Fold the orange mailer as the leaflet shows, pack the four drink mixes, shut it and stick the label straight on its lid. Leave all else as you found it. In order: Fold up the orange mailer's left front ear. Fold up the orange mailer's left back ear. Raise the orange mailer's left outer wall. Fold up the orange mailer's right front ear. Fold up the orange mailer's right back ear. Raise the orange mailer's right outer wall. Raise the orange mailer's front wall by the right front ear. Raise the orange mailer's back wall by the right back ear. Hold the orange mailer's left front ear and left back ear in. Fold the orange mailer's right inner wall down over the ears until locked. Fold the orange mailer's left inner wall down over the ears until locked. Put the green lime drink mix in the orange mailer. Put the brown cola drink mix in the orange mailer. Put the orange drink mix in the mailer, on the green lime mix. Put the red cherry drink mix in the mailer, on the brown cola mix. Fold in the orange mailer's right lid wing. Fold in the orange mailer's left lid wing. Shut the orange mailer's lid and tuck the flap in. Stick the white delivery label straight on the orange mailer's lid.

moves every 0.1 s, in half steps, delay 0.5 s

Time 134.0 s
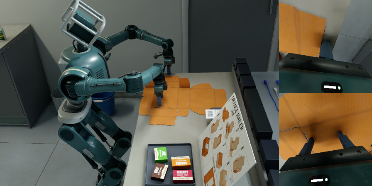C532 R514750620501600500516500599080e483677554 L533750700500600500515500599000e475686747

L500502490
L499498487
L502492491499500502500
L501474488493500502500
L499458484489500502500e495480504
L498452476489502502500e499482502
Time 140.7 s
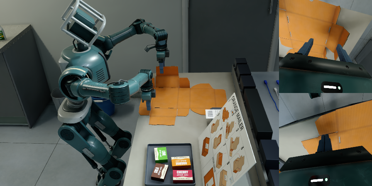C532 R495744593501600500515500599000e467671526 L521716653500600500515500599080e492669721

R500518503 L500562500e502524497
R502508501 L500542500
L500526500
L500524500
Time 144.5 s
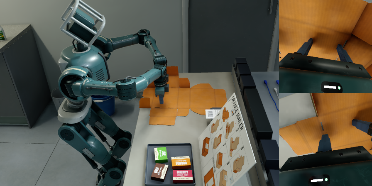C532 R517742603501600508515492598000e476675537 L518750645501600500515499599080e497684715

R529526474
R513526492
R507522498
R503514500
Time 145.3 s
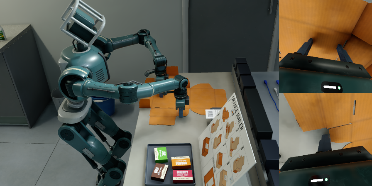C532 R539749578500600500515500599000e477680539 L518750645501600500515499599080e497684715

hold
R503504500
R504506501
hold
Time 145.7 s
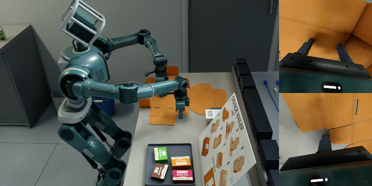C532 R539751579500600500515500599000e478681539 L518750645501600500515499599080e497684715

hold
R505504506
R505504511
R506500512500500500500
R505494511
R505476511
R505460514
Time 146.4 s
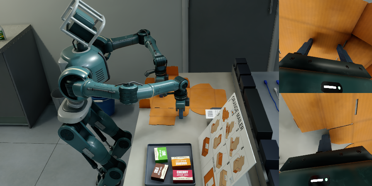C532 R539751579500600500515500599000e478681539 L518750645501600500515499599080e497684715

R506454522
R508454530
R509458539
R510468544
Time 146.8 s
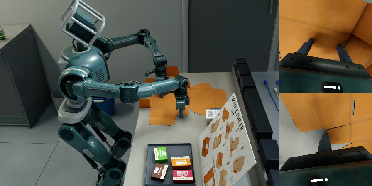C532 R540750580500600499516501599000e478681540 L518750645501600501515499599080e497684715

R513484554503500500500
R513502564506500499500
R513522567508500499500
R513536567510500500500e516516542
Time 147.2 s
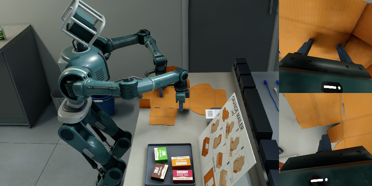C532 R540739584500600499516501599000e479676542 L518750645501600501515499599080e497684715

R514546565510500500500
R513550559508500499500
R508548543507500498500
R501534526507500498500
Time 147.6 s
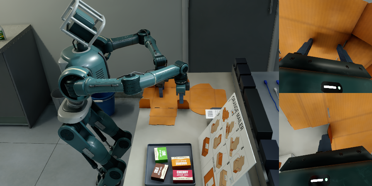C532 R542736595501600502516498599000e481675549 L518750645501600500515499599080e497684715

R486498509
R466466500
R442464492
R425480480499500502500
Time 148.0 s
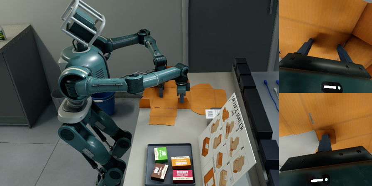C532 R544746608501600508516492598000e485680558 L518750645501600501515499599080e497684715

R431496449496500502500
R446506418493500502500
R457512399493500502500
R461514394495500504500
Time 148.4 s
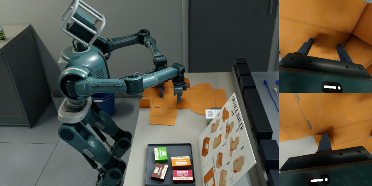C532 R539743610502599510516489598000e484679555 L518750645501600500515499599080e497684715

R463514396493500502500e448494429
R463514396493500502500e444494434
R461514397493500502500
R465516402493500502500
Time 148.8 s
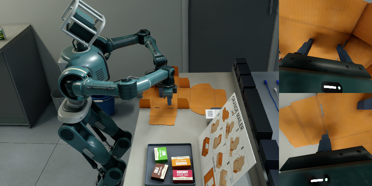C532 R525742598502600507516493599000e477675539 L518750645501600500515499599080e497684715

R476520431
R488524462496500502500
R495526486
R500522497
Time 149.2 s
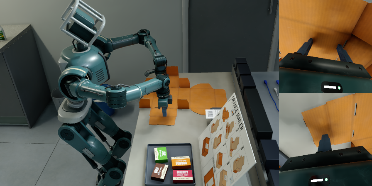C532 R516745575501600503516497599000e466674523 L518750645501600500515499599080e497684715

R503514500
hold
hold
R505504506
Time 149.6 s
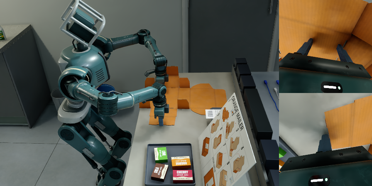C532 R511749563500600500516500599000e457677514 L518750645501600500515499599080e497684715

R505504511
R505500514
R503494512503500500500
R505476511506500499500
R504458515511498498500
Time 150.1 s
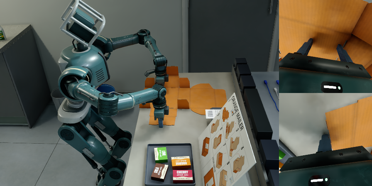C532 R511751563500600500516500599000e457677514 L518750645501600500515499599080e497684715

R507452525512498497500
R506454532514500498500e496482499
R508458540513500499500
R510464547513498499500
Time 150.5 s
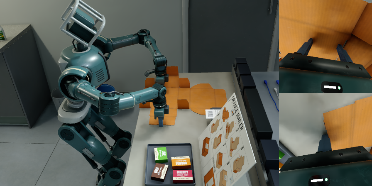C532 R511750564500600500516500599000e458677515 L518750644501600501515499599080e497684715

R512478558513498499500
R513494564511500498500
R510516554508500499500
R508530536503500500500
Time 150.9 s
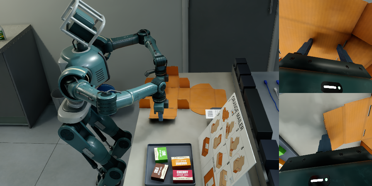C532 R512741567501600506516493599000e456674514 L518750645501600501515499599080e497684715

R505544511490500503500
R502552491478500503500
R501552486478500503500e522500524
R502548491483500503500
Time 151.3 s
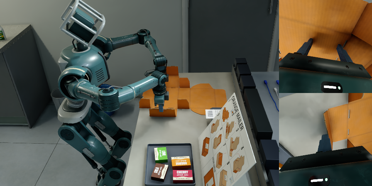C532 R513735578502599514515486598000e460673517 L518750645501600500515499599080e497684715

R503536500
R504526508
R505516514
R507506518
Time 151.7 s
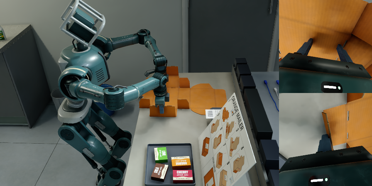C532 R514743581501600508515492599000e464674522 L518750645501600500515499599080e497684715

R505492516
R505480516504500501500
R506464519508500499500
R507454525511500498500
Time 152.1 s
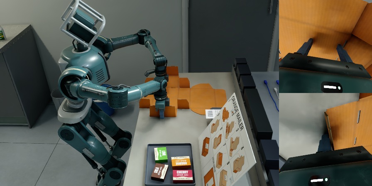C532 R514750580501600500515500599000e467676525 L518750644501600501515499599080e497684715

R510450534511498498500
R509454542511498498500
R510462547511500498500
R511474553511500498500
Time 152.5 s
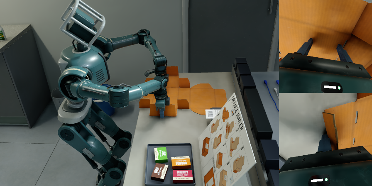C532 R514749581500600499516501599000e468675526 L518750644501600501515499599080e497684715

R512492561514500498500
R513506567517500497500e521506525
R515514568513500499500e523506529
R513514559
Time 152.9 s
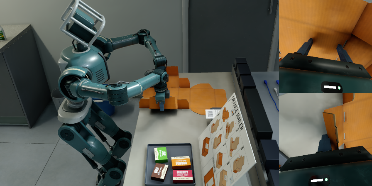C532 R515738586501600505515495599000e468672526 L518750645501600500515499599080e497684715

R506508522
R499498477498500499500
R491490431493500500500
R487490406488500503500
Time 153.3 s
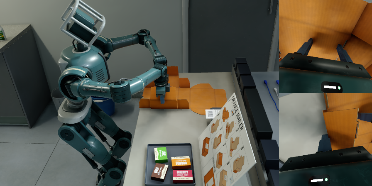C532 R517735598503599514515486598000e471671530 L518750644501600501515499599080e497684715

R489496407486500505500
R491504424488500503500
R495504456492500501500e483490485
hold
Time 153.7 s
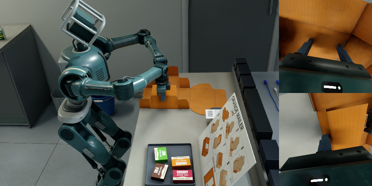C532 R517736603503599516515484598000e473672533 L518750644501600500515499599080e497684715

R503502500
hold
R499504502
R476504505497500500500 L500528500
